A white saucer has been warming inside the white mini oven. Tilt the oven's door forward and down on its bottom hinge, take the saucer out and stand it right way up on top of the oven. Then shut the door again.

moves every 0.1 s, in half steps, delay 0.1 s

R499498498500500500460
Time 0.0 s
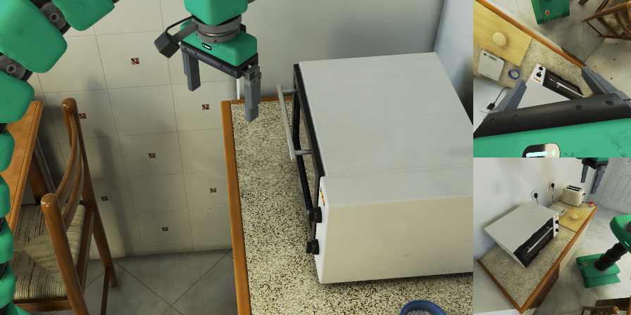C544 R490663446499600500425500566110e444595410

R500504504498498497460
R505516516498492492460
R508530530496486486460
R514542540494482478462
R515550549492480475500
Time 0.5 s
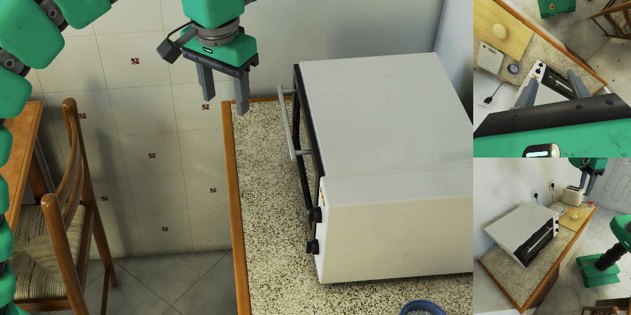C544 R492668451507600497420507560043e442597413

R517552553491478473500
R518554554493476472500
R516554555493476472500
R518552554493476472500
R516554555493476472500
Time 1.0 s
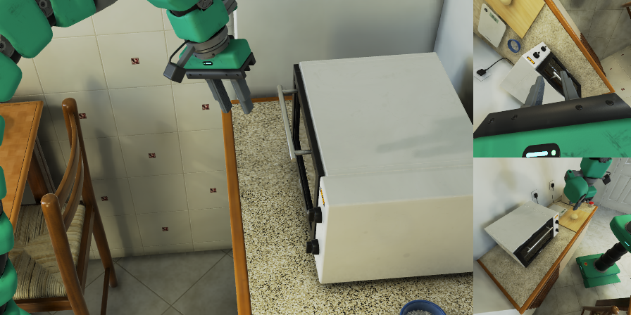C544 R497683465531595493415531541032e434605429

R516554555493476472500
R516554558493474472500
R516554558493474472500
R516556555493476472500
R515554556493476472500
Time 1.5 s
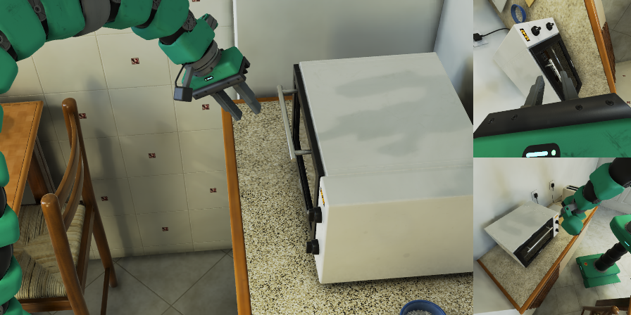C544 R502700481557582495420557518032e424623446

R514552559493476472500
R512550556494476474500
R514548555493476476500
R511538542495480480500
R507526531498486485500
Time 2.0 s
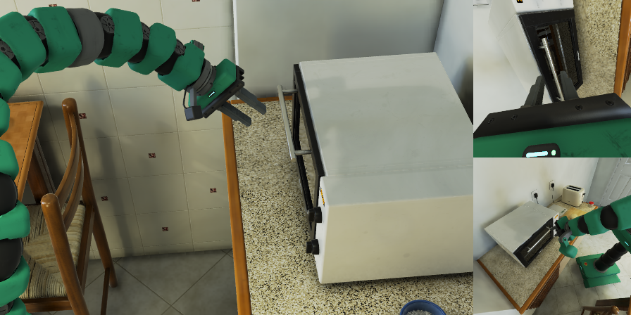C544 R506712494573568502432573499032e418638456

R501512518499492491500
R499502510501496497500
R498498501
hold
hold
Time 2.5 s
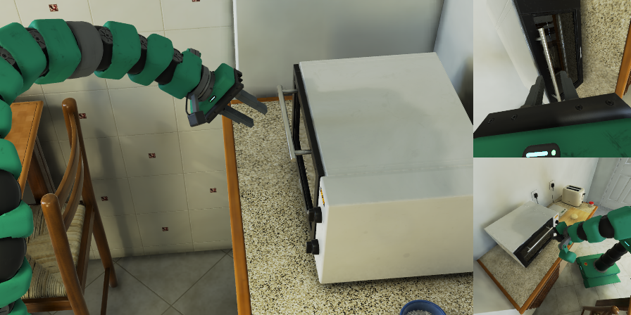C544 R506715497576564505436577496032e416645459

hold
hold
R499496498
R499494498
hold
